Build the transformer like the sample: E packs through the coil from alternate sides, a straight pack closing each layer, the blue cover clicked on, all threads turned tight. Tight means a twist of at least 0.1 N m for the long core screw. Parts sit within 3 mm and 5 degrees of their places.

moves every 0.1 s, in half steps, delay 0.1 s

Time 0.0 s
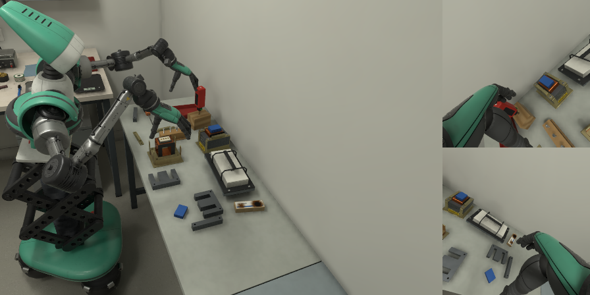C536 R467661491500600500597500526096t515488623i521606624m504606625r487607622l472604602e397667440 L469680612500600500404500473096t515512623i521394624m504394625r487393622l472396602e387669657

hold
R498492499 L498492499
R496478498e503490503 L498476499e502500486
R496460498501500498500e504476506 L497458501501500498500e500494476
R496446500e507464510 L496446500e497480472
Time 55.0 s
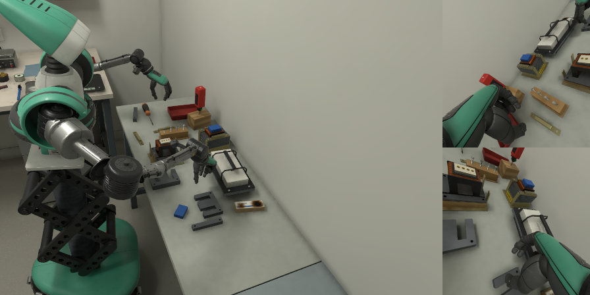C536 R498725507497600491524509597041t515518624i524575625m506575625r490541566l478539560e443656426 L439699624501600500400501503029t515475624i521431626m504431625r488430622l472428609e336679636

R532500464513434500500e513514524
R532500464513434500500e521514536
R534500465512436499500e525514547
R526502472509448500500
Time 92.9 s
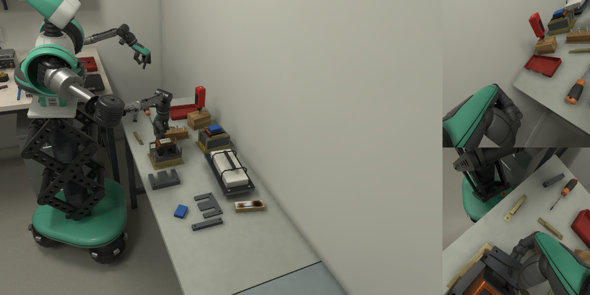C536 R448731578526584453455554571014t515532624i523561625m507561626r490543556l478541551e410657515 L403699709500600500400500503000t521456581i518453624m506456575r490460566l478461559e300679720

R498498486500506500500t504529488m498483492
R496498489500512500500
R502500490500516500500
R507502490500516500500
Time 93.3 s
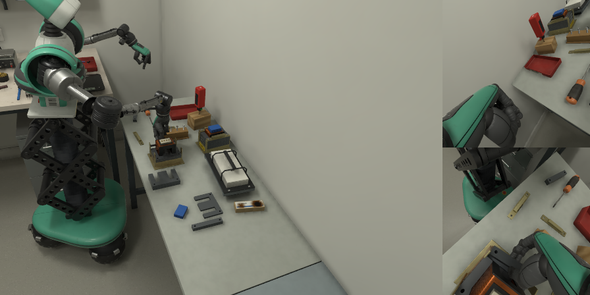C536 R447732575524584451460554574014t516532624i523561625m507561625r490543556l478541551e408657513 L403699709500600500400500503000t521456581i518453624m506456575r490460566l478461559e300679720

R506508492500512500500
R503510497
hold
hold
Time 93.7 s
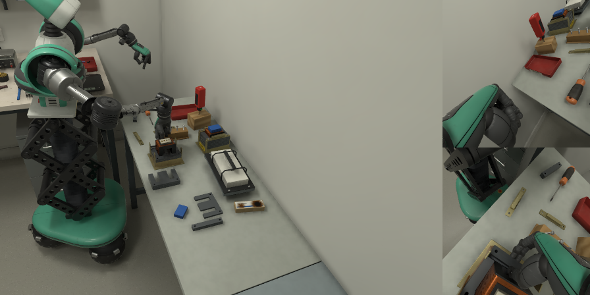C536 R448733574520584450465554576014t516532624i523561625m507561625r490543556l478541551e408658513 L403699709500600500400500503000t521456581i518453624m506456575r490460566l478461559e300679720

hold
R499502497t502523491i499489496m498488494
Rt500508498i500496499m499496498
Rt500499500i500501500m501500500
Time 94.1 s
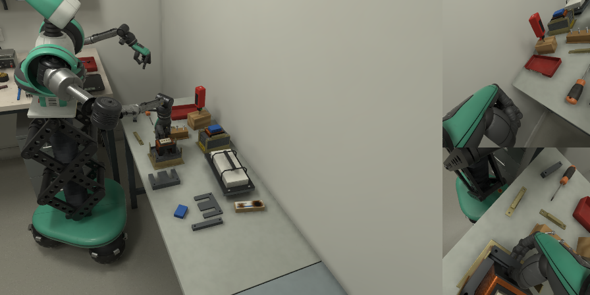C536 R448733574521584450465554576015t516532624i524562625m506562625r490543556l478541551e408658513 L403699709500600500400500503000t521456581i518453624m506456575r490460566l478461559e300679720

Rt500499500m501501500
R502500496t500498500i499501500m501501500
Rt500497500i499501500m500502500
Rt500494500i500504499m500504499r500499501l500499501
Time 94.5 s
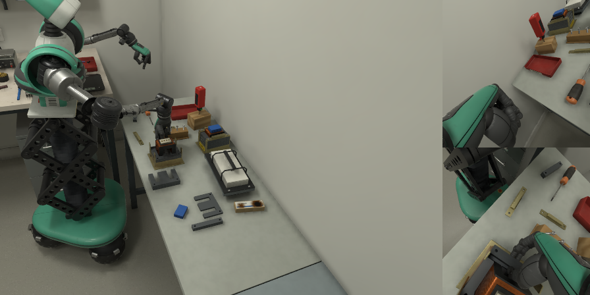C536 R448734575521584450465554576018t517532624i523565626m508564626r490543556l478541551e408658513 L403699709500600500400500503000t521456581i518453624m506456575r490460566l478461559e300679720

Rt499492500i500504499m499504499r500499502
Rt498491501i501504499m499503499r500498506l500499504
Rt498489502i501501501m499501500r500499504l501499504
Rt498488502i500499501m500499500r500497504l501499506
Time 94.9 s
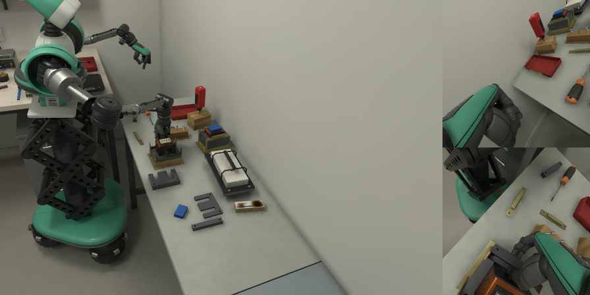C536 R448734575520584450465554576022t516532623i524569625m507569625r490541561l478540554e408658513 L403699709500600500400500503000t521456581i518453624m506456575r490460566l478461559e300679720

Rt498488502r500498503
Rt497487502m500498500r500499503l500500504
R503496495l500500502
R502494496t498488501r500500502
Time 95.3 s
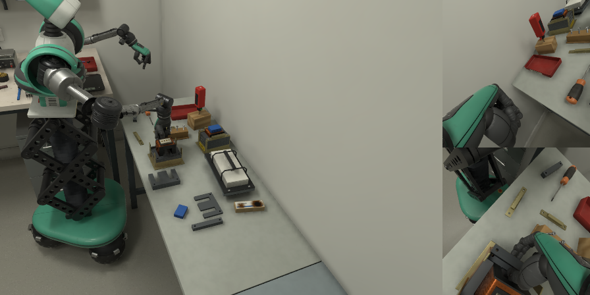C536 R448734575520584450465554576025t515527625i523568626m507568625r490539564l478539559e408658513 L403699709500600500400500503000t521456581i518453624m506456575r490460566l478461559e300679720

R501494498t498489501r500501501
R501494498t499490500r500501501
Rr500501501
Rt500494500
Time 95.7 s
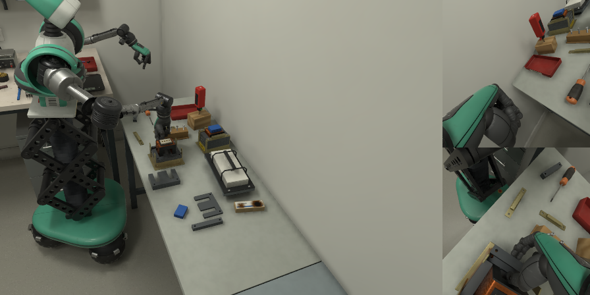C536 R448733575521584450465554576030t514523625i523568626m507568625r490540566l478539559e408658513 L403699709500600500400500503000t521456581i518453624m506456575r490460566l478461559e300679720

R503498497
Rt501496501
Rt501501500i500496500
R500498500501498498500t501506500i500494500
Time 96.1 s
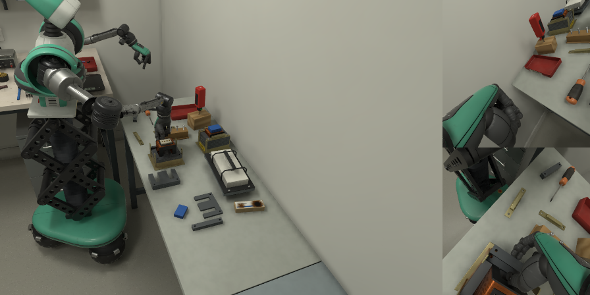C536 R448733575521584450465554576030t514522625i523567626m507568625r490540566l478539559e409658513 L403699709500600500400500503000t521456581i518453624m506456575r490460566l478461559e300679720

R497498503502496496500t501507500i500499500
R497500503t500507500
R500502500501500498500t500506499
R501502498501500498500t500506499
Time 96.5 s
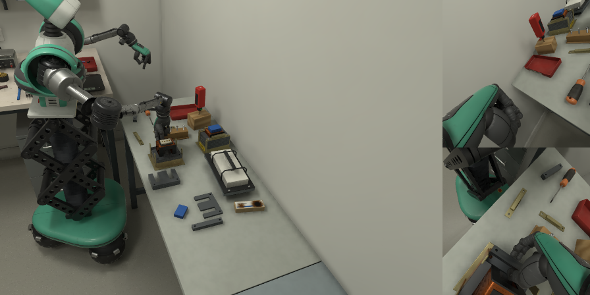C536 R448733575523584451465555576021t515530625i523566626m507567625r490540566l478539559e408658513 L403699708500600500400500503000t521456581i518453624m506456575r490460566l478461559e300679720

R502502496t500505500
hold
Rt500503500
Rt500503499i500496499m500497499
Rt501513495i499490497m499492497r500500498l501500498
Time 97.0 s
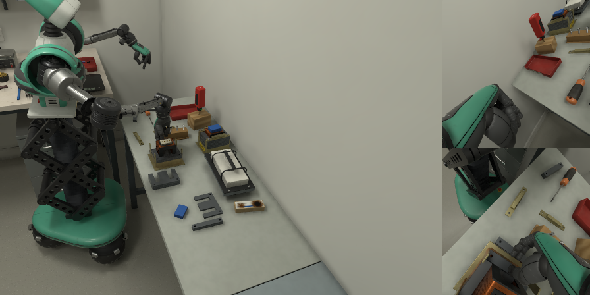C536 R448733575523584451465555576014t515537624i523565626m507566625r490540566l478539559e408658512 L403699709500600500400500503000t521456581i518453624m506456575r490460566l478461559e300679720

Rt500501500i500494500m500496500r499500500l501500500
Rm500498502r500500501
Ri501499501m500498502l500500501
Ri500497500m500496500
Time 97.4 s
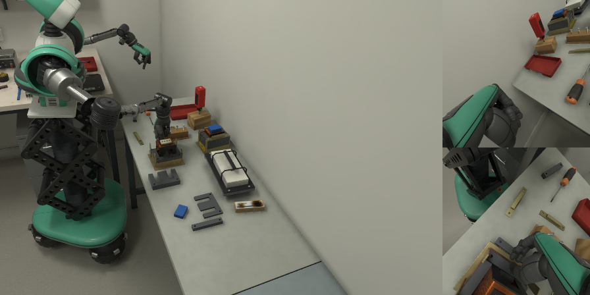C536 R448733575523584451465555576007t515539624i523559625m506562625r490540566l479539559e408658512 L403699709500600500400500503000t521456581i518453624m506456575r490460566l478461559e300679720

Rt500502499i500498499m500497499
R498498499t501513495i499493498m500494497r500500498l500500498
Rt500501500i500499500m500499500r499500500l500499500
Rt501505498i499497499m500497499r500500498l500500499
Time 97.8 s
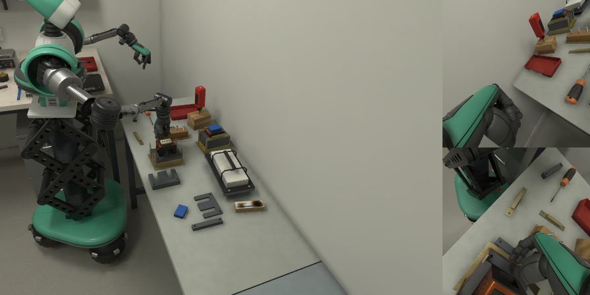C536 R448733575523584451465555576000t515544622i523554624m506556624r490540565l479539559e408658512 L403699709500600500400500503000t521456581i518453624m506456575r490460566l478461559e300679720

R500500500t501504499m500498499r500500497l501500497
Rt501510496i499495498m500495498l501501497
R497490507t501506498i500497499m500498499l501500499
R490474517t500492501i501507501m500507501r500500501l500500501
